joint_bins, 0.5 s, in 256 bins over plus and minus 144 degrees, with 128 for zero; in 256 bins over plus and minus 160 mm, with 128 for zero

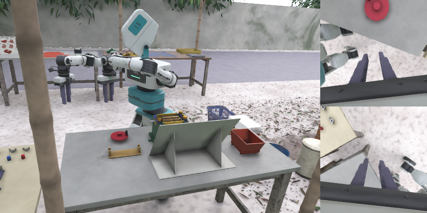R joints 103 13 -92 49 -82 100 101, 600 -138 197, 0 0 -100, -91 -42 0, 32. L joints 116 17 -96 99 115 -88 -10, 393 21 206, 0 0 -100, 100 0 0, 32. Torso joints 290. Base. Camera 1194 1223 748, -68 -63 -37, -69 72 5

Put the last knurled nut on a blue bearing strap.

128 128 128 128 128 128 128 62 128 128 128 128 128 128 128 63 128 128 128 143
